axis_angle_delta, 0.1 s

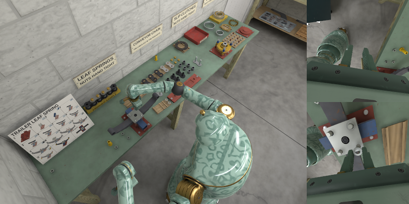R 636 -101 147, 0 0 -100, 94 -35 0, 23. L 383 328 245, 0 0 -100, 96 -28 0, 27. Base. Camera 198 398 1268, 27 -46 -85, -86 -50 0

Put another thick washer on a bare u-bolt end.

right position: 0.1 0.0 -0.4; gripper: 0.0
left position: 0.0 0.0 0.0
base: 0.0 0.0 0.0
